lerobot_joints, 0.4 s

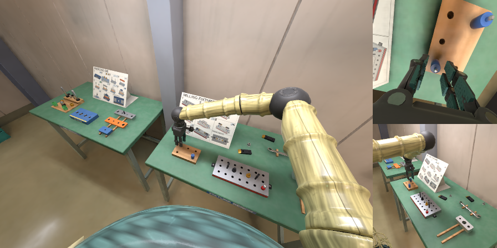R joints 94 4 64 90 -85 -65 4, 676 196 923, -1 -1 -100, -98 18 1, 37. Torso joints 793. Base. Camera 130 20 1644, 69 17 -70, 24 -97 0
{"j1.pos": 93.9, "j2.pos": 4.4, "j3.pos": 63.9, "j4.pos": 89.7, "j5.pos": -85.1, "j6.pos": -64.7, "j7.pos": 3.6, "grip.pos": 33, "t1.pos": 792.6, "forward.pos": 0.0, "left.pos": 0.0, "turn_left.pos": 0.0}

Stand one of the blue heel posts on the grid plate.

{"j1.pos": 92.5, "j2.pos": 4.0, "j3.pos": 62.9, "j4.pos": 88.9, "j5.pos": -86.3, "j6.pos": -63.5, "j7.pos": 3.9, "grip.pos": 33, "t1.pos": 790.7, "forward.pos": 0.1, "left.pos": 0.0, "turn_left.pos": 0.0}
